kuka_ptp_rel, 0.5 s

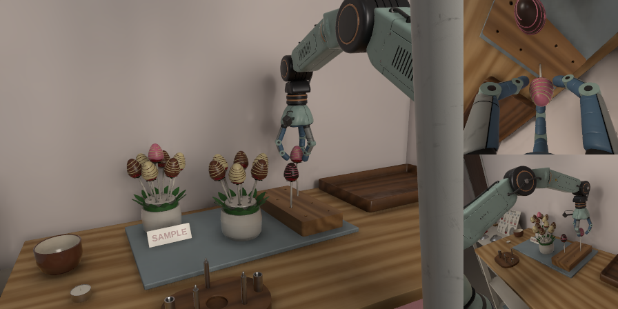R joints 8 46 54 1 72 -20, 635 -95 178, 1 -1 -100, 98 20 0, 46, tips 0 -30 147, 27 16 147, -27 15 147. Torso joints 280. Base. Camera -235 445 415, 91 -35 -22, -37 -93 -5

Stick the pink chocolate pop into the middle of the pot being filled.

GRIP(22.9)
SET_thumb({thumb_x 0.0, thumb_y 7.5, thumb_z -1.7})
SET_index({index_x -7.2, index_y -4.5, index_z -2.0})
SET_middle({middle_x 7.5, middle_y -4.5, middle_z -2.0})
